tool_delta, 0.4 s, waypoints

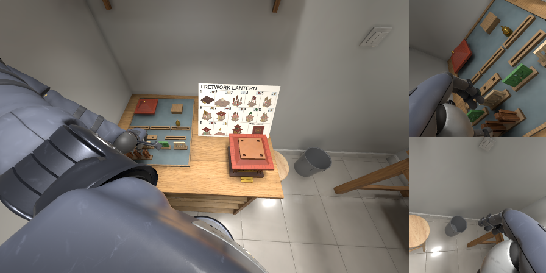R 513 235 154, 0 100 0, 57 0 82, 96, tips 15 -12 123, 21 106 124, 4 106 125, -13 107 122, -28 104 102. L -291 608 359, -26 97 -2, -1 -2 -100, 36, tips 15 -21 125, 24 -73 125, 6 -72 125, -9 -40 66, -22 -39 59. Base. Head 35 56. Camera 767, 0 83 56, 100 0 0

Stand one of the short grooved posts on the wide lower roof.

R500500500t500500500 L370493569501490500499t500499499i500500500m500500500r500500500l500500501 B500500500 E499500
